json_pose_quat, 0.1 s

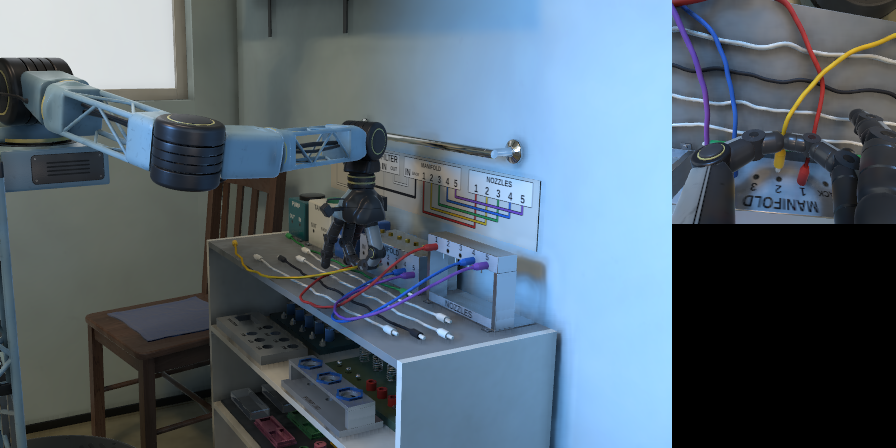R 646 -332 42, 0 0 -100, -2 100 0, 0, tips 0 -11 158, 30 94 177, 0 6 160, -30 94 177. Camera -269 -1702 491, 52 83 -21, 85 -53 0
{"arm": {"position": [0.646, -0.332, 0.042], "rotation": [0.002, 0.008, -1.000, 0.000], "gripper": 0.000, "thumb": [0.000, -0.011, 0.158], "index": [0.030, 0.094, 0.177], "middle": [0.000, 0.006, 0.160], "ring": [-0.030, 0.094, 0.177]}}

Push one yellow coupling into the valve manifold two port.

{"arm": {"position": [0.646, -0.332, 0.043], "rotation": [0.002, 0.008, -1.000, 0.001], "thumb": [0.000, -0.001, 0.152], "index": [0.030, 0.089, 0.178], "middle": [0.000, -0.009, 0.150], "ring": [-0.030, 0.090, 0.178]}}
